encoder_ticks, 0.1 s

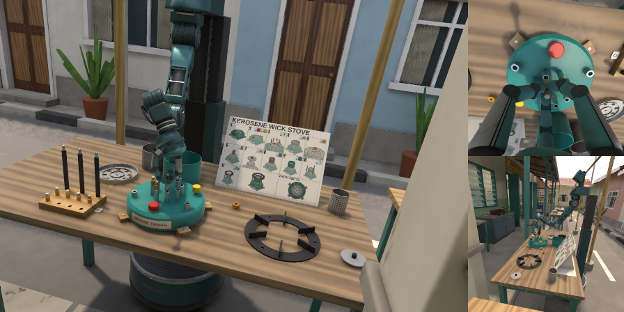R joints -16 28 93 31 -96 136, 514 186 146, -2 -2 -100, -32 -95 2, 5, tips 0 -8 150, 10 6 151, -11 7 152. Torso joints 704. Base. Camera 1309 621 595, -89 -26 -36, -32 94 12
1861,2366,3105,2404,959,3593,5,0,-8,150,10,6,151,-11,7,152,704,0,0,2048

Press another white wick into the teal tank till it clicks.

1858,2361,3082,2397,979,3580,37,-1,17,133,-29,-11,115,29,-14,111,704,0,0,2048
